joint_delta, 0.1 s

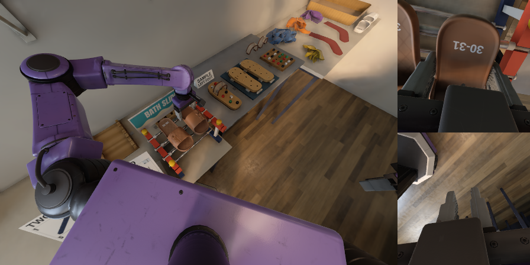R joints 105 114 91 130 -35 -134 40, 300 -460 332, 0 0 -100, 44 -90 0, 22. L joints 104 51 66 113 -60 -89 147, 458 189 214, -1 0 -100, 88 -48 -1, 75. Torso joints 835. Base. Head 17 63. Camera 111 19 751, 43 13 -89, 30 -96 0

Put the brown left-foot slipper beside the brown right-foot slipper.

L498501499501496503498492 E499500
